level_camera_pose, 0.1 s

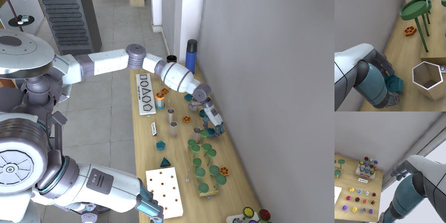R -93 485 177, 0 100 0, 99 0 -12, 119, tips 21 -14 152, 30 130 154, 6 130 155. L 269 1038 834, 1 100 0, -72 0 70, 48, tips 21 -21 153, 33 -90 154, 9 -90 154. Base. Camera 1931, 0 72 69, 100 0 0
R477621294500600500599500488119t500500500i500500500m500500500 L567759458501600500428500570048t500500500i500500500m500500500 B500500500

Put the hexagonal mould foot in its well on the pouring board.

L567748459500600500428500569031t501484498i500505499m500505498
